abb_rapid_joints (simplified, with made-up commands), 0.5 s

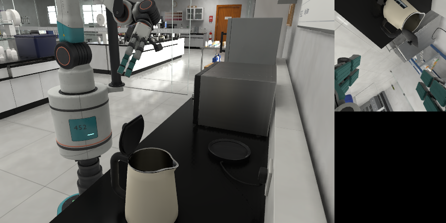R joints -43 2 128 -47 86 -40, 476 166 402, 55 -49 -67, 80 9 59, 120. Torso joints 187. Camera 1241 11 540, -87 34 -36, 36 93 0
MoveAbsJ [-43.4,2.4,128.1,-47.5,86.3,-40.1], v10, fine, tool0;
g_MoveTo 119.8;
Set_torso [186.7];

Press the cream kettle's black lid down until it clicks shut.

MoveAbsJ [-27.1,0.9,125.2,-27.8,71.6,-32.6], v200, fine, tool0;
g_MoveTo 44.9;
